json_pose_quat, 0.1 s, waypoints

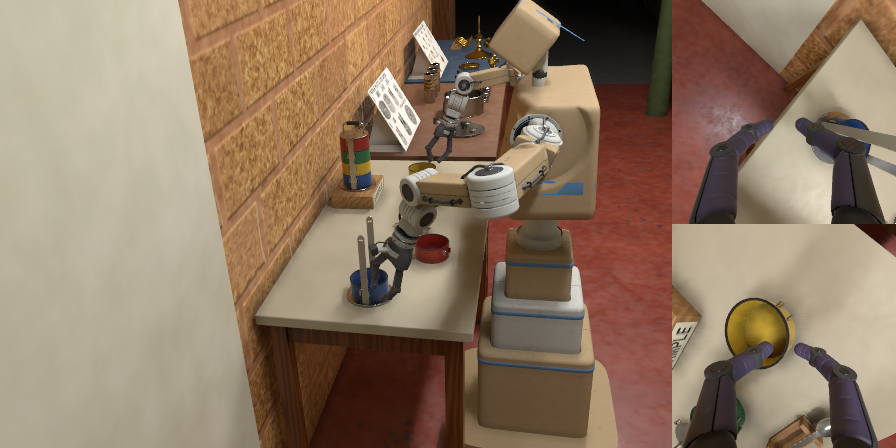R 373 -574 813, 35 2 -93, -74 -61 -29, 24, tips 0 -21 146, 0 20 147. L 385 435 861, 43 4 -90, 64 -71 27, 25, tips 0 21 145, 0 -20 146. Base. Camera 67 1774 1722, 26 -86 -44, -96 -25 -9
{"right": {"position": [0.373, -0.574, 0.813], "rotation": [0.087, -0.883, 0.433, -0.159], "gripper": 0.024, "thumb": [0.000, -0.021, 0.146], "index": [0.000, 0.020, 0.147]}, "left": {"position": [0.385, 0.435, 0.861], "rotation": [0.066, 0.902, 0.373, 0.209], "gripper": 0.025, "thumb": [0.000, 0.021, 0.145], "index": [0.000, -0.020, 0.146]}, "base": [0.000, 0.000, 0.000]}

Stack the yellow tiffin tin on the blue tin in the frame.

{"right": {"position": [0.375, -0.576, 0.799], "rotation": [0.088, -0.885, 0.428, -0.161], "gripper": 0.025}, "left": {"thumb": [0.000, 0.022, 0.145], "index": [0.000, -0.021, 0.146]}}
